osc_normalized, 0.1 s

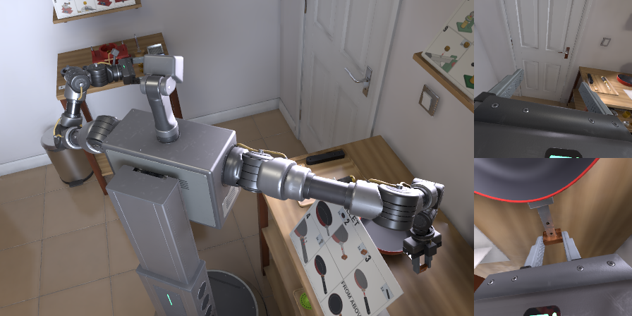R 158 -784 912, -24 -24 -94, 72 -70 0, 35. L 495 348 1241, 67 -72 -15, -74 -67 -12, 110. Base. Camera -673 -568 2162, 63 31 -71, 37 -92 -7

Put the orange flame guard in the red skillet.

[0.005, 0.008, -0.002, 0.000, 0.000, 0.000, 1.00, 0.000, 0.000, 0.000, 0.000, 0.000, 0.000, -1.00, 0.000, 0.000, 0.000]
